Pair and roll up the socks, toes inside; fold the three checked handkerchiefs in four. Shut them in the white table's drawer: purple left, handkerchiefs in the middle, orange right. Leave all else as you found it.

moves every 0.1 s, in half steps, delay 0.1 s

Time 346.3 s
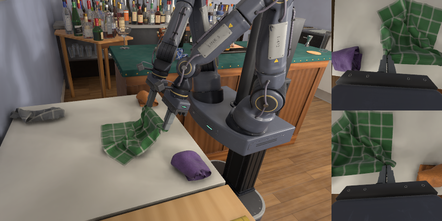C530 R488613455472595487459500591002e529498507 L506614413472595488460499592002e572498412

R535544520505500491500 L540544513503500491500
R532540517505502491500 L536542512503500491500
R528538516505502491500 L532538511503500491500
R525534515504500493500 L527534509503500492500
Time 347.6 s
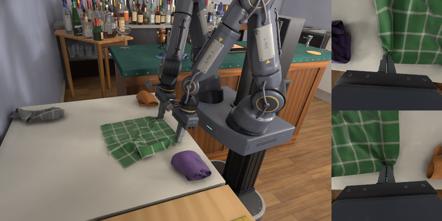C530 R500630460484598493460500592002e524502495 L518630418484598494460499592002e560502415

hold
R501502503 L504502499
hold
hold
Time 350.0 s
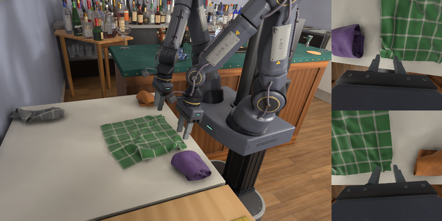C530 R494618463484599493460500592037e525499511 L521618414486599494460500592038e575498406

R451480477 L498480506501500496500
R449486475 L498486506501500496500
R451490475 L498488506501500496500
R462494481 L499494504
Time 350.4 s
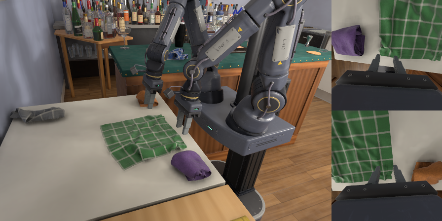C530 R485615459484599493460500592037e522501510 L520615415489599495460500591038e577498405

R473496487 L499498504501500498500
R487498494
hold
R500498500
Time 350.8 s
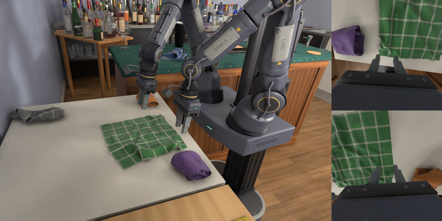C530 R479615456484599493460500591037e519502508 L520615415491599496460500592038e576498405

hold
R498498499
R485500493 L501498503
R470500483500498500500 L501498504500498500500
R453500471501498498500 L499500508501498498500
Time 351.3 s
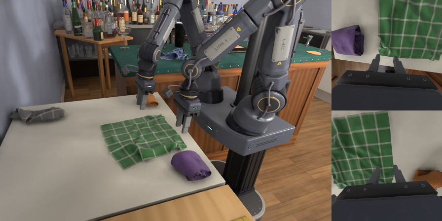C530 R476615454484599493459500591037e517503506 L520615415491599496459500591038e576498405

R443500462501498498500 L498500512501498496500
R440500452501496498500 L496502518501498496500
R442500447 L495502521503496499500
R447502444501496498500 L494502525503496499500
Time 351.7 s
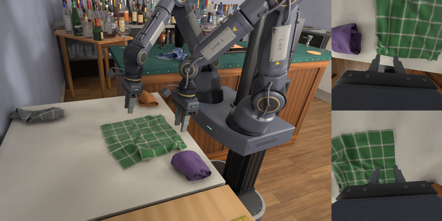C530 R463615444486599494457500590037e508509499 L519615419493600497457500590038e573498407

R453502440 L492502529501496496500
R458506437500498500500 L490506535
R469510430500498500500 L487510540501498498500
R482518428 L486518542
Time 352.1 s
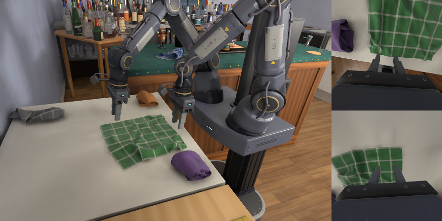C530 R454617430488599494456500590037e502518488 L516617426495600497455500590038e568499411

R490524429 L485526546
R498530430 L482530547
R506532432 L483532545
R510526446 L487526538
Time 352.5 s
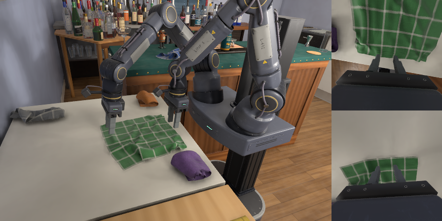C530 R453623415488599494455500589037e499528476 L512623435495600497455500589038e559502418

R508518465 L493518527
R506508483 L497508514
L499502504
hold
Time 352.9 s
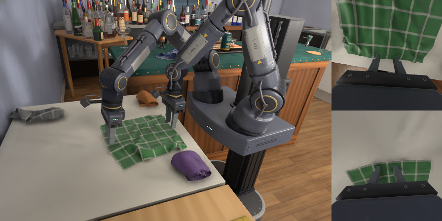C530 R454626410488599494455500589037e500531472 L511626439495600497455500589038e556504421

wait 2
R502498501
R499504502 L503506503
R499516504 L504518508
R498518506 L503520509
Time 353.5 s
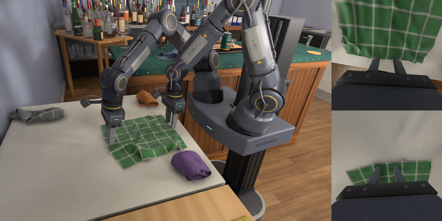C530 R453627410488599494455500589037e499531471 L511627440495600497455500589038e554504422

R499510504
L501502503
hold
hold
R502504501 L502504501
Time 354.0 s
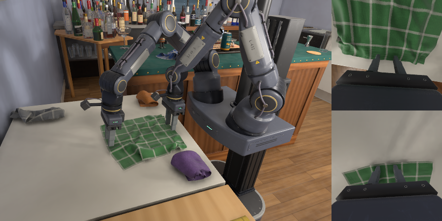C530 R453629411488599494455500589037e499532471 L511629440495600497455500589038e553505423

R502512501 L502512501
R502516501 L502514501
R502514501 L502514501
hold
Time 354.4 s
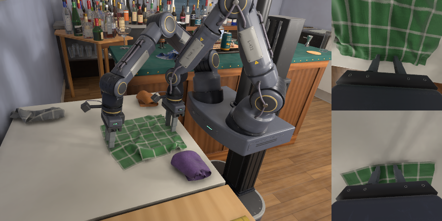C530 R453631411488599494455500589037e498533471 L511631440495600497455500589038e551506425

hold
hold
R502502501500498500492 L500504500500500500490
L500502500500500500490
R502502501500500500500 L502502501500500500490
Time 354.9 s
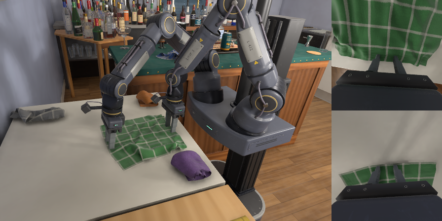C530 R453632411487599494455500589037e498533471 L511632440495600498455500589037e551506424

hold
L503502499500500500503
hold
hold
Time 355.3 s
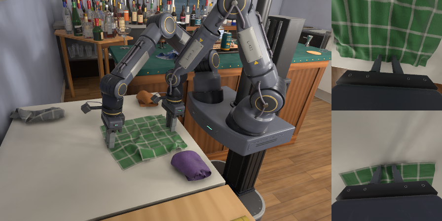C530 R453632411487599494455500589030e498533471 L511632440495600498455500589030e551506424

R502502501500500500494 L502502501500500500492
hold
hold
hold
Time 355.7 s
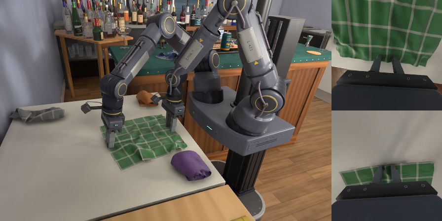C530 R453632411488599494455500589024e498533471 L511632440495600498455500589030e551506424

hold
hold
R502502501500500500493 L502502501500500500494
hold
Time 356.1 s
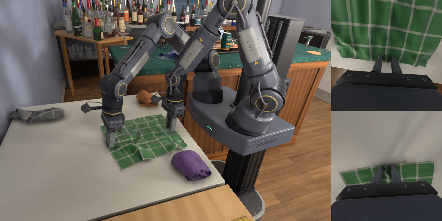C530 R453632411488599494455500589024e498533470 L511632440496600498455500589017e551506424

hold
R502502501500500500504
hold
hold
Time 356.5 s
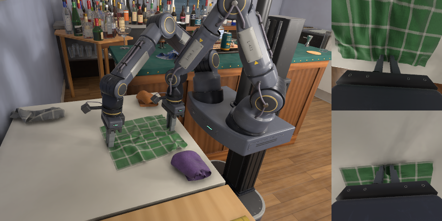C530 R453632411488599494455500589017e498533470 L511632440496600498455500589017e551506424

R501502503500500500494 L502502501499500502493
hold
hold
L502504501500500500504
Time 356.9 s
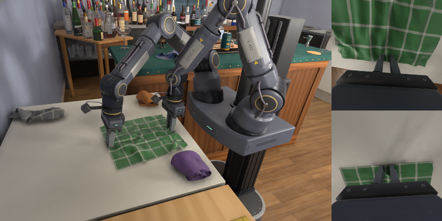C530 R453632411488599494455500589018e498533471 L511632440495600498455500589016e551506424

hold
hold
R502502501500500500496 L502504501500500500496
hold
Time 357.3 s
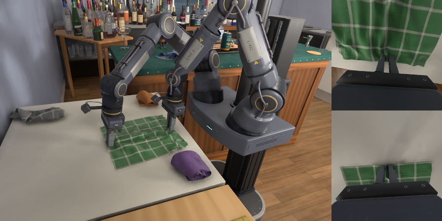C530 R453632411488599494455500589005e498533471 L511632440495600498455500589011e551506424

R502502501500500500503
L502504501500500500504
hold
R502502501500500500495 L503504499500500500495
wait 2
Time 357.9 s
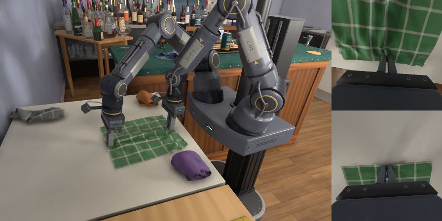C530 R453632411488599494455500589005e498534471 L511632440495600498455499589006e551506424

hold
hold
hold
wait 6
R499492502 L502494501
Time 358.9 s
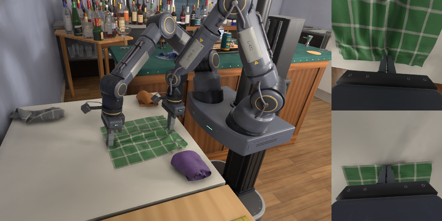C530 R453632411488599494455500589002e498534471 L511632440495600498455499589002e551506424

R499482502 L502484501
R500470500 L502472501
R502462501 L504462501
R503450505 L503452505
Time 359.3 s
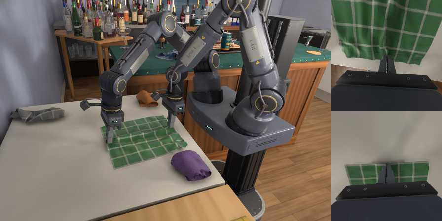C530 R453627411488599494455500589002e499531472 L511626440495600498455499589002e555504422

R499440508501502498500 L504442508501500498500
R501436511501502496500 L503436509
R500438513 L503438511501502498500
R499440516503500497500 L502442513
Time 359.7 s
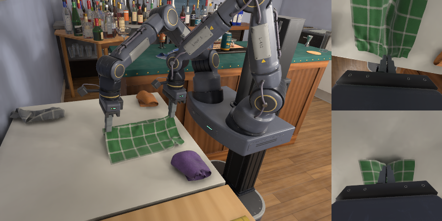C530 R453615413489599494456500590002e500527475 L511615442496600498456499590002e562501419

R497440520503502497500 L501442515499502497500
R498442525 L499442521501502498500
R499446529501502498500 L498444525501502498500
R495446534501502496500 L496446530501502498500
